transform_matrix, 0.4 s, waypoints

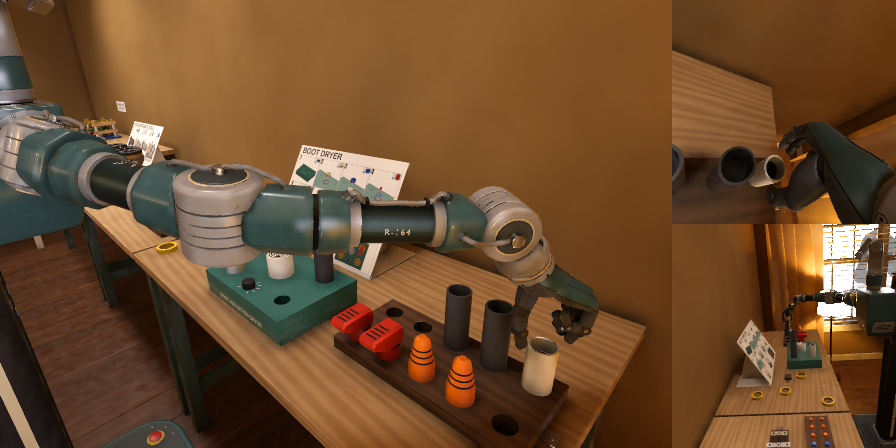R 523 -728 121, 0 0 -100, 87 -49 0, 57, tips 15 11 125, 24 84 126, 6 82 126, -10 40 66, -21 39 59. Base. Camera 1 -892 498, 60 71 -37, 75 -66 -5
matrix: 0.493 0.870 0.003 0.523 0.870 -0.493 0.003 -0.728 0.004 0.001 -1.000 0.121; gripper: 0.057; thumb: 0.015 0.011 0.125; index: 0.024 0.084 0.126; middle: 0.006 0.082 0.126; ring: -0.010 0.040 0.066; little: -0.021 0.039 0.059
base: 0.000 0.000 0.000

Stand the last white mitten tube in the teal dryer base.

matrix: 0.493 0.870 0.003 0.523 0.870 -0.493 0.003 -0.728 0.004 0.001 -1.000 0.093; gripper: 0.044; thumb: 0.015 0.017 0.125; index: 0.024 0.077 0.126; middle: 0.006 0.073 0.126; little: -0.021 0.038 0.059
